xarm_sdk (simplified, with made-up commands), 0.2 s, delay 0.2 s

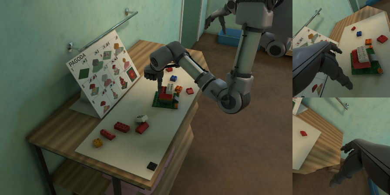R 401 -304 993, 1 -10 -100, 100 1 1, 96, tips 15 -12 123, 26 105 124, 5 106 125, -16 106 122, -40 102 103. L 396 256 895, 1 0 -100, -80 60 0, 70, tips 15 12 123, 26 -102 125, 5 -43 74, -11 -40 66, -27 -38 60. Base. Camera -239 1089 1583, 52 -62 -59, -77 -64 0
right.set_servo_cartesian([400.7, -303.6, 992.6, 179.6, 5.6, 90.6])
right.set_gripper_position(850)
right.move_thumb(15.0, -12.1, 123.0)
right.move_index(25.9, 105.5, 124.4)
right.move_middle(5.0, 106.4, 125.3)
right.move_ring(-16.1, 106.2, 121.7)
right.move_little(-39.7, 102.0, 103.2)
left.set_servo_cartesian([395.9, 256.2, 895.4, -179.8, 0.2, -127.1])
left.set_gripper_position(615)
left.move_thumb(14.9, 11.7, 123.1)
left.move_index(25.6, -102.3, 125.1)
left.move_middle(5.0, -43.3, 74.5)
left.move_ring(-11.3, -40.4, 65.7)
left.move_little(-27.1, -37.8, 59.7)
base.move(0.0, 0.0, 0.0)

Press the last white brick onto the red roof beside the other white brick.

right.set_servo_cartesian([400.8, -303.2, 992.5, 179.6, 5.6, 90.6])
right.move_thumb(15.0, -12.0, 123.1)
right.move_index(25.9, 105.4, 124.4)
right.move_ring(-16.1, 106.2, 121.8)
left.set_servo_cartesian([436.7, 327.3, 897.5, -177.9, 9.0, -137.8])
left.set_gripper_position(413)
left.move_thumb(14.9, -4.2, 124.3)
left.move_index(23.9, -85.0, 125.8)
left.move_middle(5.0, -43.0, 74.9)
left.move_ring(-11.4, -40.4, 65.8)
left.move_little(-27.1, -37.8, 59.2)
base.move(0.0, 0.1, 0.0)
